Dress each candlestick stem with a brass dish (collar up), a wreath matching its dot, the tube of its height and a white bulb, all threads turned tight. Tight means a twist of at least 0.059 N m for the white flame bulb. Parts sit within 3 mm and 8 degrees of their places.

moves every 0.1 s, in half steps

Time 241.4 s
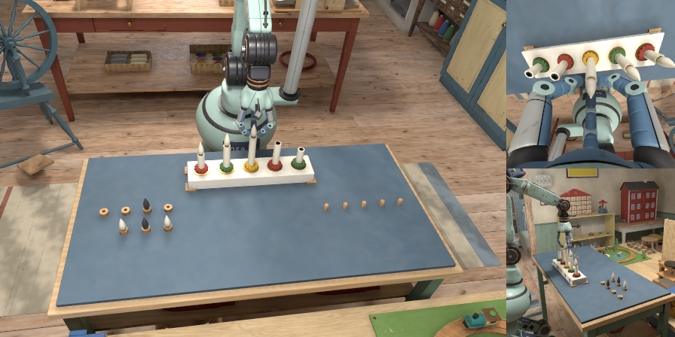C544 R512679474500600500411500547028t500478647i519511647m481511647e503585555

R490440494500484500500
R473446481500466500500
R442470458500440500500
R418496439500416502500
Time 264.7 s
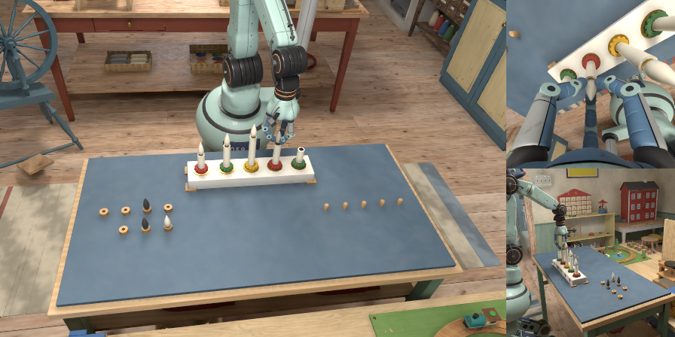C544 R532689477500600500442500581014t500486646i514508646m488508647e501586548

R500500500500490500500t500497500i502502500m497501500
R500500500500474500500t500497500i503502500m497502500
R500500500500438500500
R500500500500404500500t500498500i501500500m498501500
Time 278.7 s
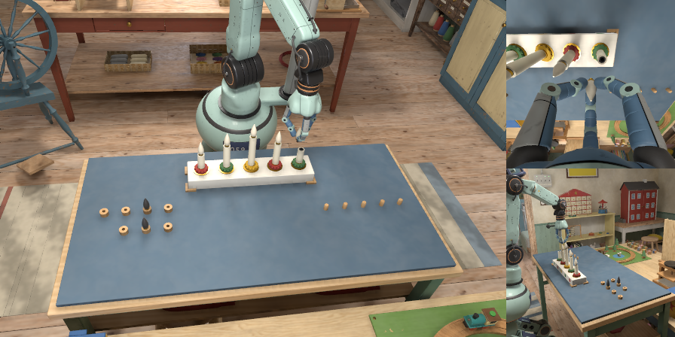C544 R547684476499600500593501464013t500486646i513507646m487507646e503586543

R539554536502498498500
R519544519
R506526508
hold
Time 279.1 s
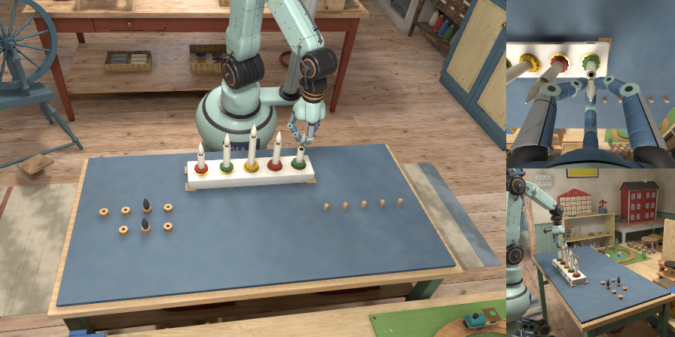C544 R551691480499600500593501464013t500486646i513507646m487507646e504587540

R500502500
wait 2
R500502500
R498506502
R498508504
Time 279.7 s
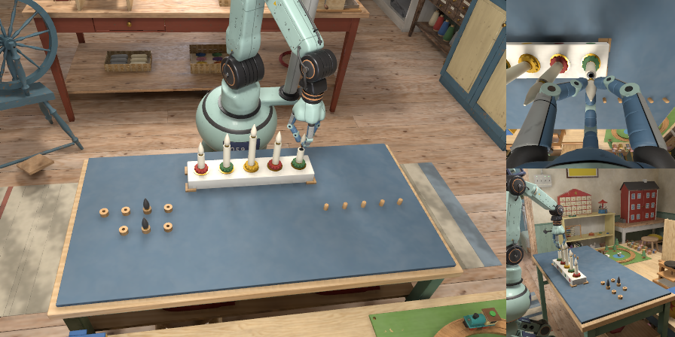C544 R551692480499600501593501464013t500486646i513507646m487507646e505587540

R500508502
R500510500
R500510500
R500510500
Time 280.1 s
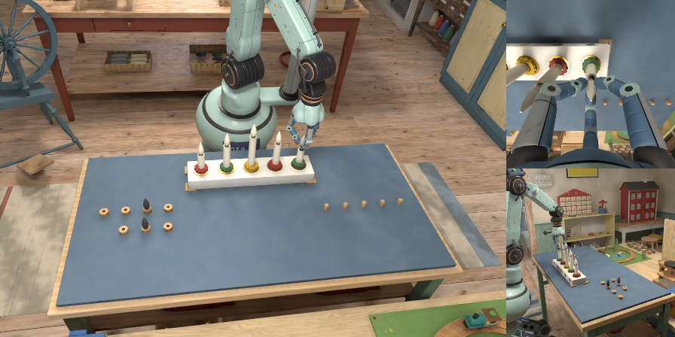C544 R550694480499600501593501464013t500486646i513507646m487507646e505587539

R500510500
R500510500
R500510500
R500500500
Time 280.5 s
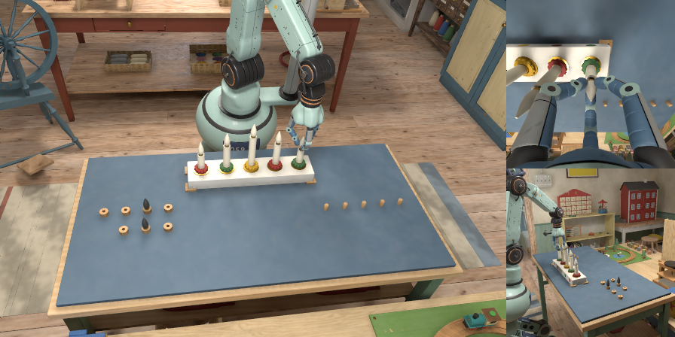C544 R550696480499600500593501464013t500486646i513507646m488507646e505587539

hold
hold
hold
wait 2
R500500500500548500500
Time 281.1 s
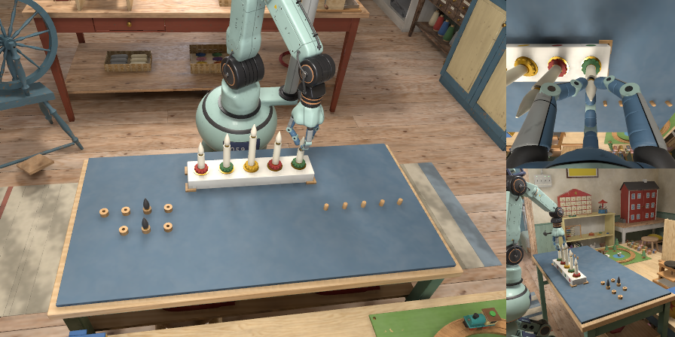C544 R550696480499600501593501464013t500486646i513507646m487507646e505587539

R502500500500596498500
R502500500500614498500
R502500500500614500500
R502500500500614500500
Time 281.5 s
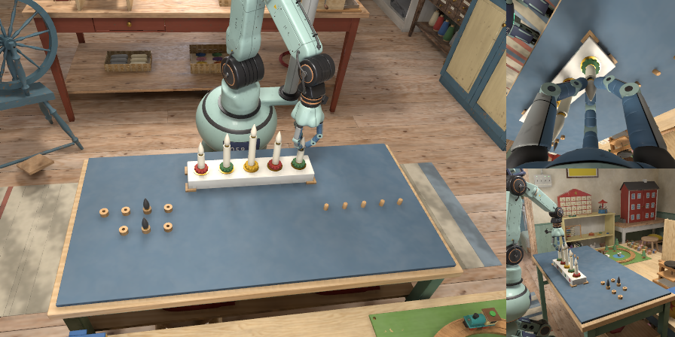C544 R551696480500600500540500408013t500486646i513507646m487507646e505587539

R502500500500614500500
R502500500500616500500
R502500498500614500500
R502500498500614498500t500510495i489493494m513494493
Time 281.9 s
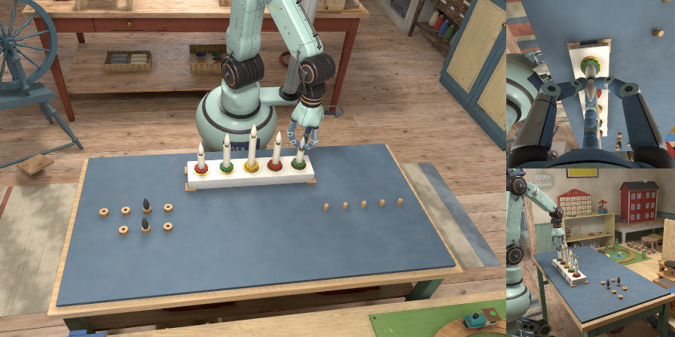C544 R551696480500600500447500415013t500486646i513507646m487507646e505587539

R502500498500614498500
R502500498500614500500
R502500498500614500500
R502500498500614500500
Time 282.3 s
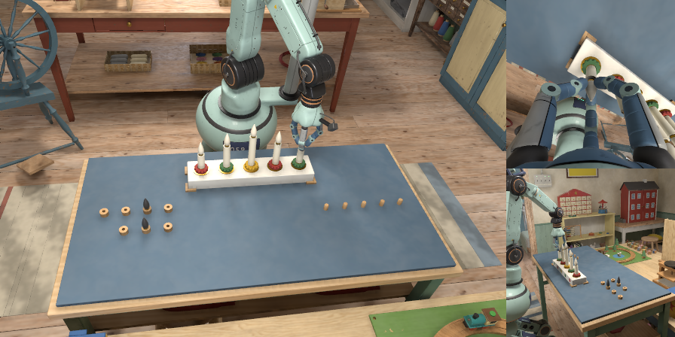C544 R551696480500600500401500487013t500487646i513507646m488508646e505587539

R502500498500614500500
R502500498500614500500
R500500498500608500500t500507497i491495496m509493496
R500500498500564500500t500502499i497498499m503497499
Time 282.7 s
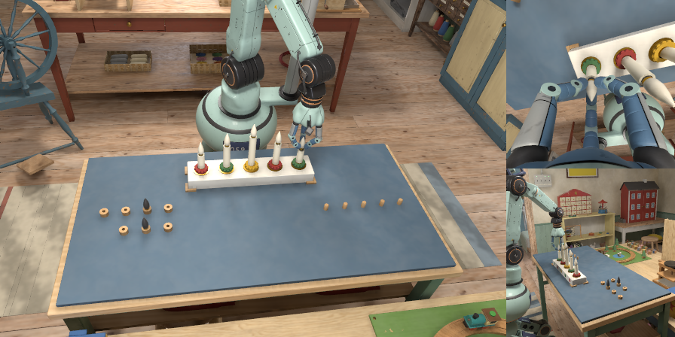C544 R551696480500600500421500561013t500487646i514507647m488509647e506587539

R500500500500518500500t500499500i501500500m499500500
R500500500500492500500t500497500i502501500m497501500
R500502500500474500500t500496500i503502500m496502500
R500502500500438500500
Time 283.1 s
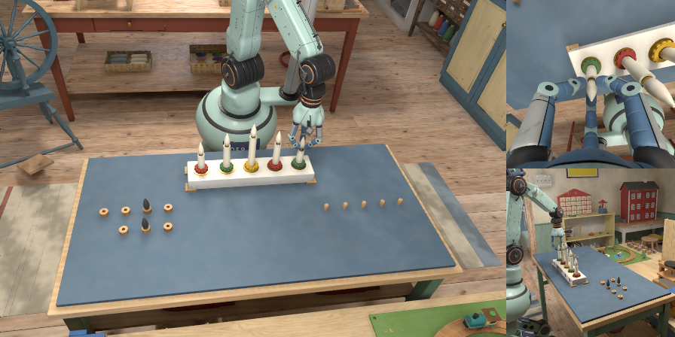C544 R551696480500600500414500551020t500483646i516509647m485510647e506587539

R500500500500402500500
R500500500500388500500t500498500m499500500
R500500500500386500500
R500500500498386500500
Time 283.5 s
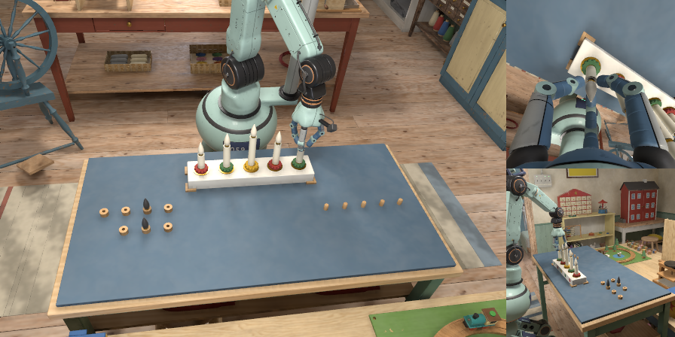C544 R551696480500600500405500470023t500481646i517509647m483511647e506587539

R500500500498384500500
R498500500500384500500i500501500
R498500500500386500500
R500500500500384500500
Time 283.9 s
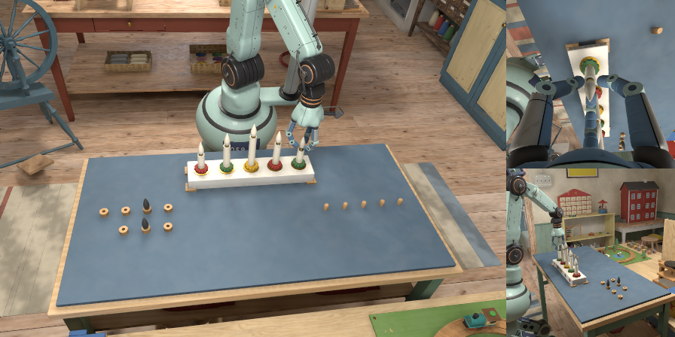C544 R551696480500600500462500407023t500481646i517510647m483511647e505587539

R500500500500384500500
R500500500500384500500
R500500500500386500500
R500500500500386500500
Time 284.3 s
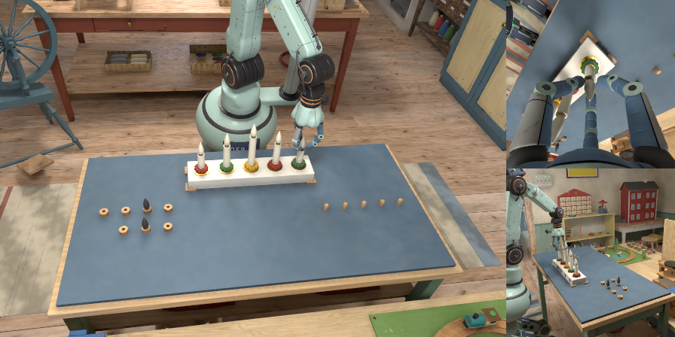C544 R551696480500600500538500407024t500481646i517510647m483511647e505587539

R500500500498386500500
R500500500498386500500
R500500500500384502500
R500500500500386502500
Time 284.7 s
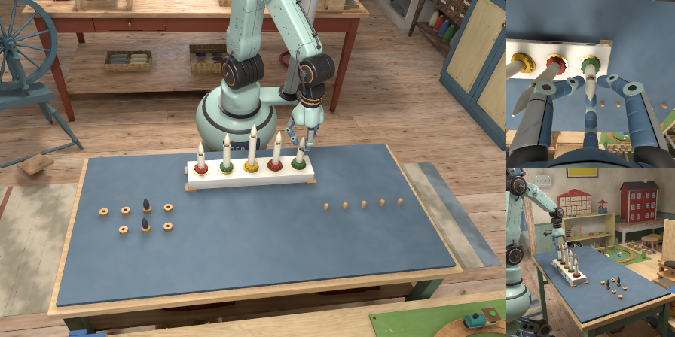C544 R551696480500600500595500469024t500481646i517510647m483511647e505587539

R502500500498384500500
R500500500498384500500
R500500500500386500500
R500500500500386500500
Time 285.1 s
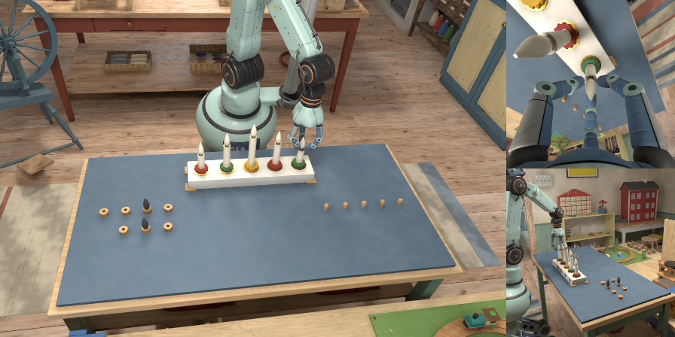C544 R551696480500600500578500563024t500481646i517510647m483511647e505587539

R500500500500386500500
R500500500498384500500
R500500500498384500500
R500500500498386500500
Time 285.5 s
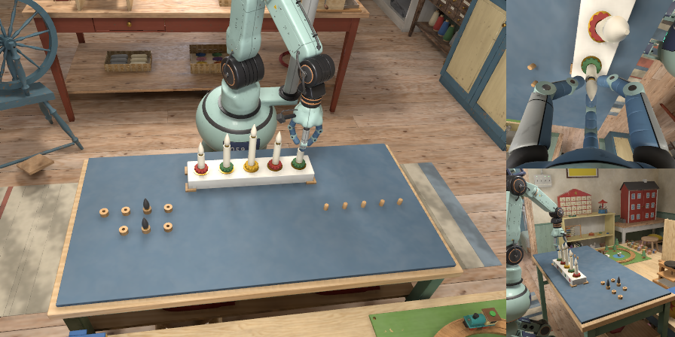C544 R551696480500600500501500600024t500481646i517510647m483511647e505587539

R500500500500392500500t500504501i495497500m505496500
R500500500500424502500
R500500500500460500500t500505500i495497500m505496500
R500500500500484500500t500506499i499499499
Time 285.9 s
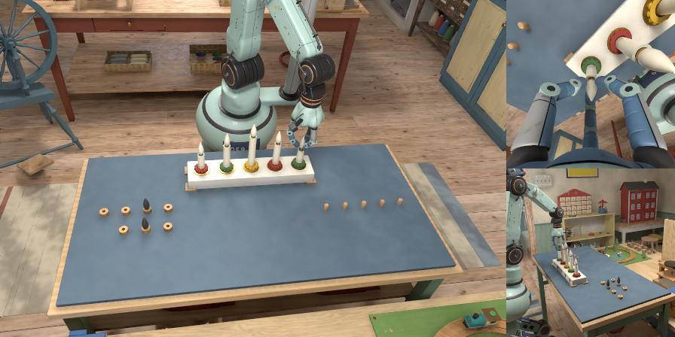C544 R551696480500600500454500589015t500485647i514509648m486507648e505587539

Rt500506500m501500499
Rt500503498i494496497m506497497
Rt500506496i489493495m511494494
R500500500500508500500t500509494i485491492m515492491
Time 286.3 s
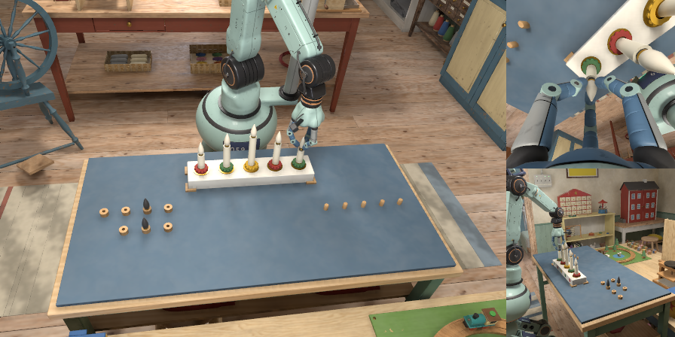C544 R551696480500600500454500589013t500486646i513508647m487507647e506587539

R500500500500546500500m515492492
R500500500500588500500
R500500500500608498500
R500500500500612500500
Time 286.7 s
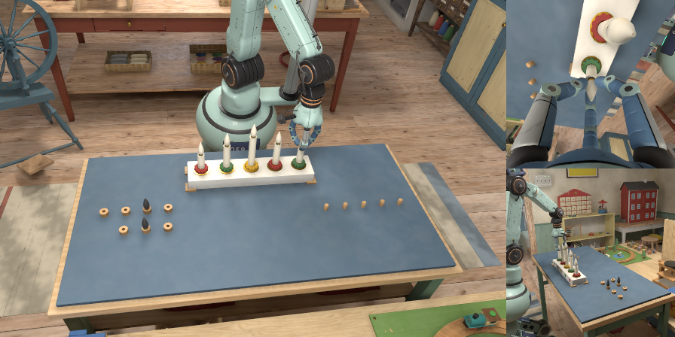C544 R551696480500600500508500600012t500487646i514507647m488507647e505587539

R500500500500610500500
R500500500500608500500
R500500500500612500500
R500500500502612500500i485494493m513493493
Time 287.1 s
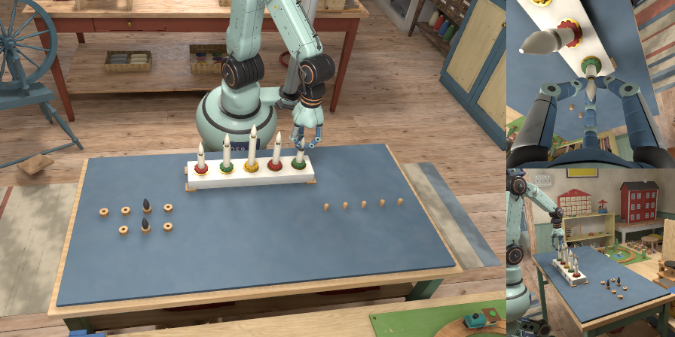C544 R551696480500600500586500551013t500486646i514507647m488506647e505587539

R500500500502610498500
R500500500500610500500
R502500502500612500500
R502500500500610500500
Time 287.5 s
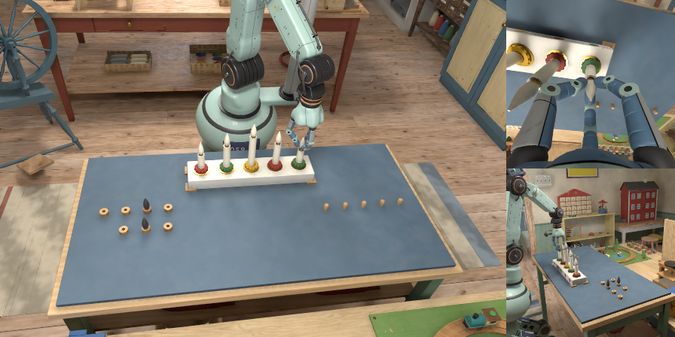C544 R551696480500600500596500471013t500486646i513507647m488506647e505587539

R502500500500610498500
R502500500500612498500
R502500500502612500500
R502500500502610500500
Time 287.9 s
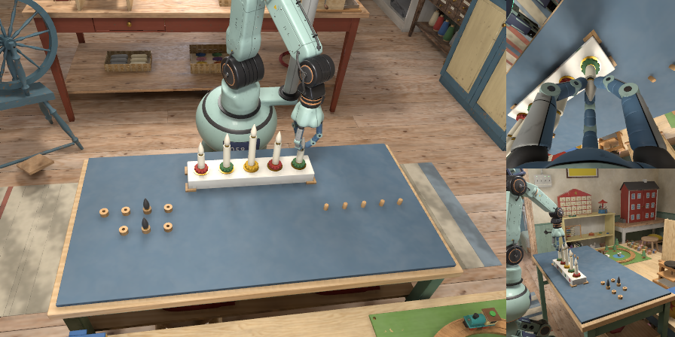C544 R551696480500600500541500409013t500486646i513507647m487506647e505587539

R502500500500610498500
R502500500500610498500
R502500498500612500500
R502500498500610500500
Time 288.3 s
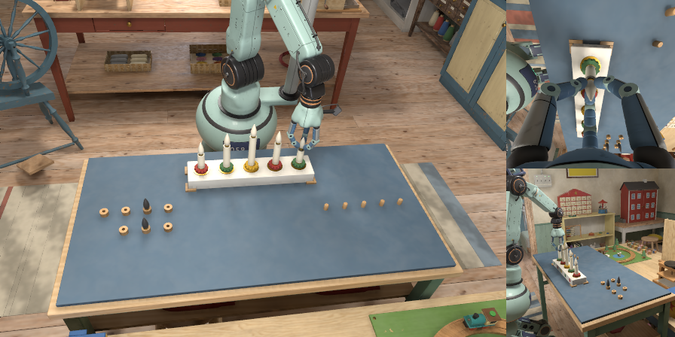C544 R551696480500600500460500409013t500486646i513507647m487506647e505587539

R502500498500610500500
R502500498500610498500
R502500498500612498500
R502500498500612500500
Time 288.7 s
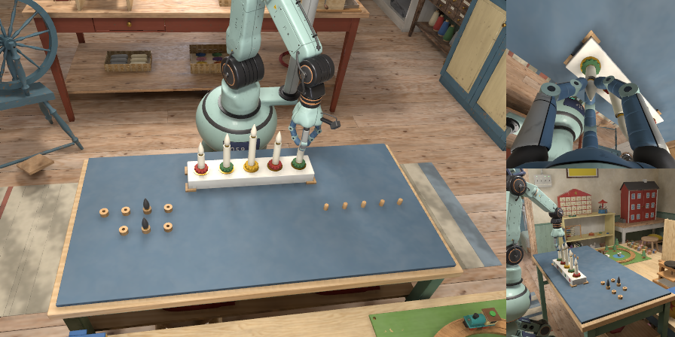C544 R551696480500600500405500469013t500486646i513507647m487506647e505587539

R502500498500612500500
R500500498500612498500
R500500498500610498500
R500500498500602500500t500508497i489496495m511495495
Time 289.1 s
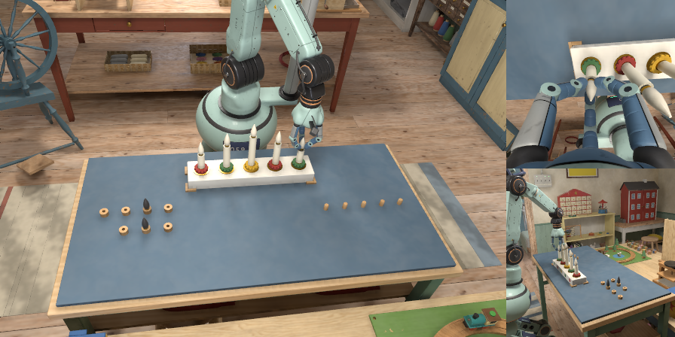C544 R551696480500600500413500550013t500486646i513508647m487506647e505587539

R500500498500560500500t500503499i496498498m504498498
Rt500499500i501500500m499500500
R500500500500492500500t500497500i503501500m497501500
R500500500500474500500t500495500i504502500m496502500
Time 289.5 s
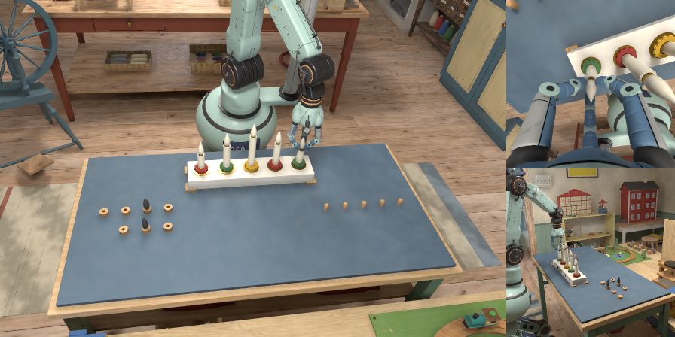C544 R551696480500600500420500560017t500484647i515509647m485507647e505587539

R500500500500438500500
R500500500500402500500m497502500
R500500500500388500500m499502500
R500500500500386500500i500500499m500501499
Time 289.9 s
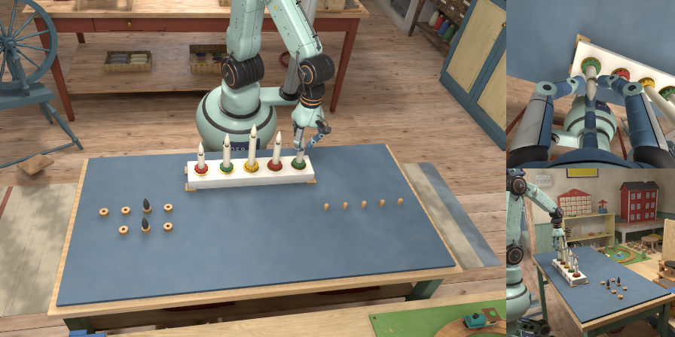C544 R551696480500600500400500492024t500481647i517510647m482509647e505587539

R500500500498386500500
R500500500498384500500
R500500500500386502500
R500500500500386502500
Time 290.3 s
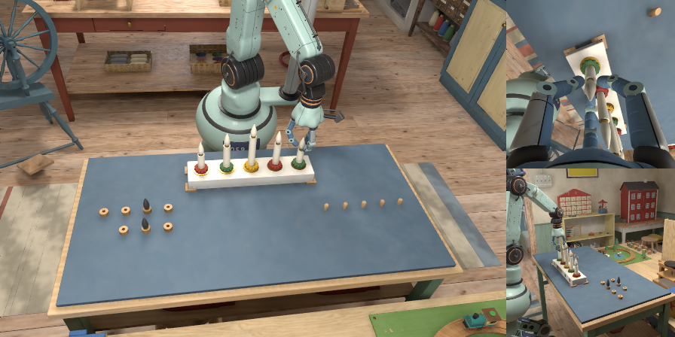C544 R551696480500600500443500418023t500481647i517510646m482509646e506587539

R500502500500386500500
R500500500500384500500
R500500500500386500500
R500500500500386500500
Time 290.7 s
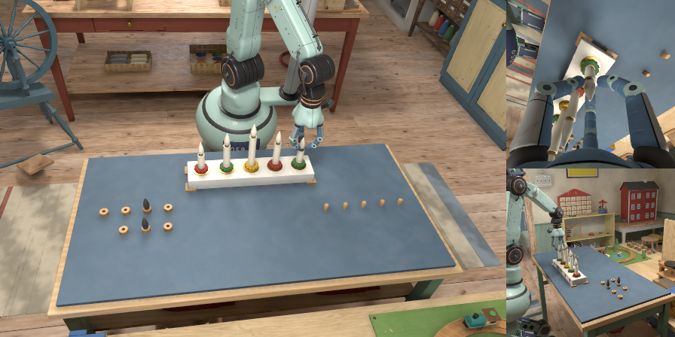C544 R551696480500600500527500404023t500481647i517510646m482509646e506587539

R500500500498384500500
R500500500498386500500
R500500500500386500500
R500500500500384500500
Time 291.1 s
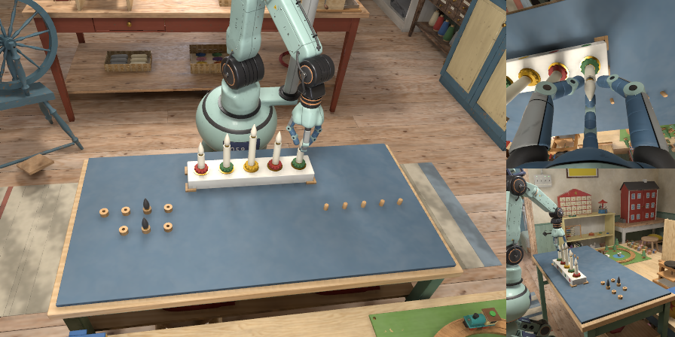C544 R551696480501600500591500459023t500481647i517510646m482509646e505587539

R500500500500384502500
R500500500498386502500
R500500500498384500500
R500500500500386500500
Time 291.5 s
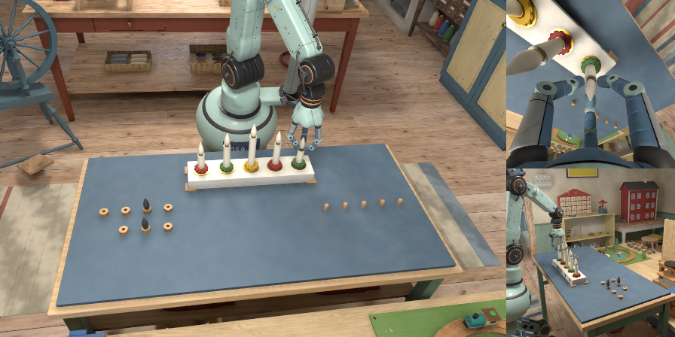C544 R551696480500600500594500534023t500481647i517510646m482509646e505587539

R500500500500386500500
R500500500500386500500
R500500500498384500500
R500500500498384500500
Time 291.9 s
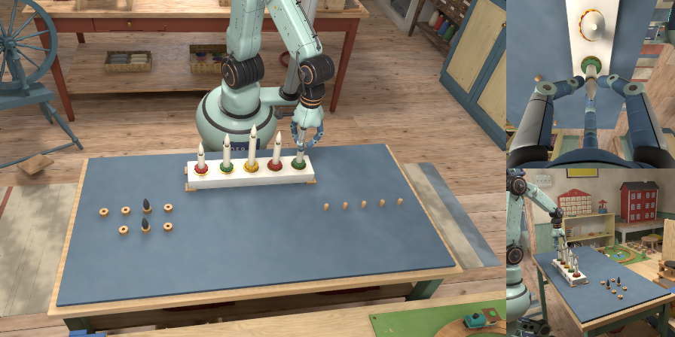C544 R551696480501600500523500597023t500481647i517510646m482509646e505587539

R500500500498384502500
R500500500500392502500t500505500i496498500m504498500
R500500500500424500500
R498500500500460500500t500505500i496498500m504498500
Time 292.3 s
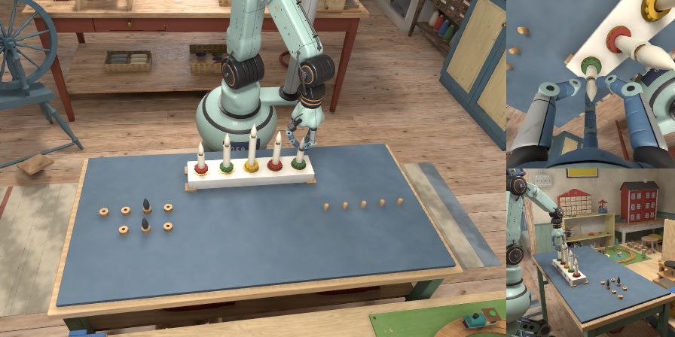C544 R551696480500600500457500590017t500485647i515509647m485508647e506587539

R498500500500486500500t500505500i500499500m505498500
R500500500500496500500t500501500i500499500m501500500
Rt500504497i495496497m505498497
Rt500507496i490494495m509495495
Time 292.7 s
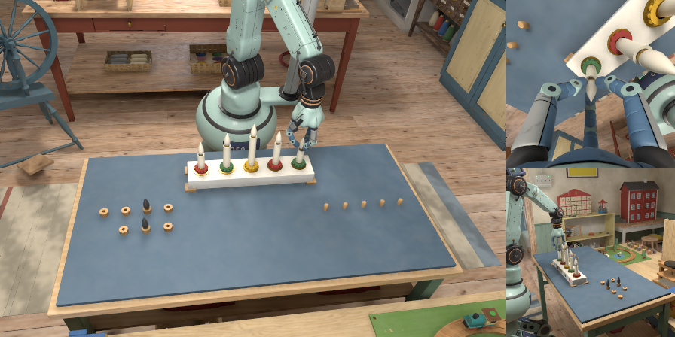C544 R551696480500600500454500589014t500486647i514508646m487507647e506587539

R500502500500508500500m509495495
R500500500500548500500
R500500500500590500500i492496496
R500500500500608498500t500507496i491495495m509495495
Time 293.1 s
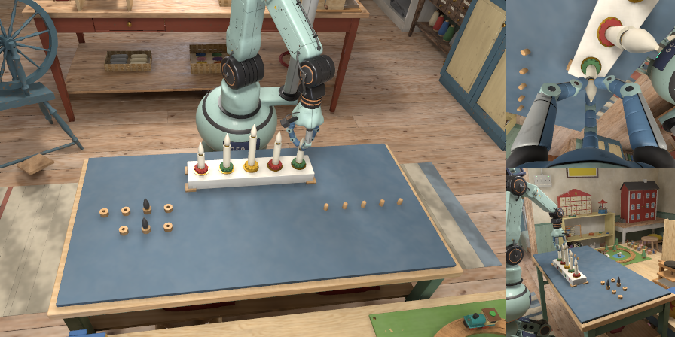C544 R551696480500600500488500599013t500486646i513508646m487507646e506587539

R500500500500610498500t500508496i489495495m510494495
R500500500502610500500t500509496i488494494m511493494
R502500500502610500500
R502500500500610500500
